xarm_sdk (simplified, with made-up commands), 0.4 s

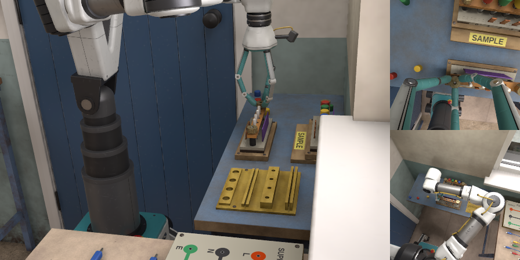R 492 -43 81, 1 0 -100, -38 -93 0, 17, tips 0 -15 199, 13 7 199, -13 8 199. Base. Camera 668 -1287 569, -25 88 -41, 97 25 -7
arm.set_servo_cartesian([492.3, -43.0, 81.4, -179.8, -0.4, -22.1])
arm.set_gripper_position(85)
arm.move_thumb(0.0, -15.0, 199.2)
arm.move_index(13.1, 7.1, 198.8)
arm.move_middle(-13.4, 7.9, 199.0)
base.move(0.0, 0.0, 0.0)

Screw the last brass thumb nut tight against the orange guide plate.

arm.set_servo_cartesian([491.9, -43.3, 81.4, -179.7, -0.2, -61.6])
arm.set_gripper_position(11)
arm.move_thumb(0.0, 2.9, 193.6)
arm.move_index(-6.2, -3.3, 191.1)
arm.move_middle(6.1, -4.1, 191.1)
base.move(0.1, 0.0, 0.0)
